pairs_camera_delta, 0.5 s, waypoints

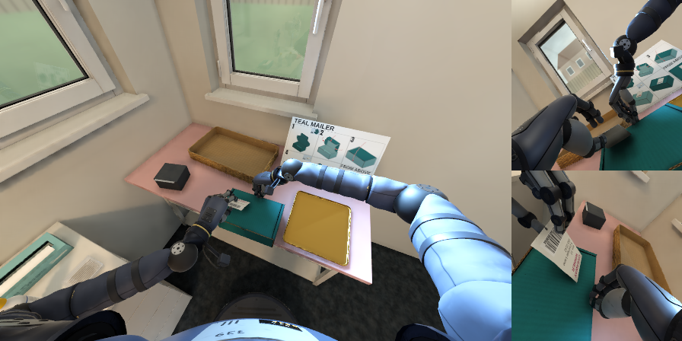R 19 105 716, -4 74 67, -78 -44 44, 0, tips 15 44 124, 21 54 125, 4 50 125, -13 51 121, -28 53 109. L -85 119 604, 30 0 95, -27 96 8, 19, tips 14 -29 124, 24 -63 125, 6 -63 125, -10 -40 66, -22 -39 60. Base. Head 2 48. Camera 1461, 0 -67 -74

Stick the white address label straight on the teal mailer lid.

R: position x=+2 y=+0 z=+2 rotation rx=-0.1 ry=+0.2 rz=-0.1 thumb thumb_x=+2 thumb_y=+15 thumb_z=-6 index index_x=-1 index_y=-8 index_z=-3 middle middle_x=+1 middle_y=-4 middle_z=-2 ring ring_x=+0 ring_y=+1 ring_z=+0 little little_x=+0 little_y=+1 little_z=+0 | L: position x=-87 y=-54 z=+13 rotation rx=+0.3 ry=-0.6 rz=+0.1 grip=-1 thumb thumb_x=+1 thumb_y=+0 thumb_z=+0 index index_x=+0 index_y=+0 index_z=+0 middle middle_x=+0 middle_y=+0 middle_z=+0 ring ring_x=+0 ring_y=-1 ring_z=+0 little little_x=+1 little_y=+0 little_z=-1 | base forward=+0 left=+0 turn_left=-0.1 | head pan=+0.1 tilt=+0.0
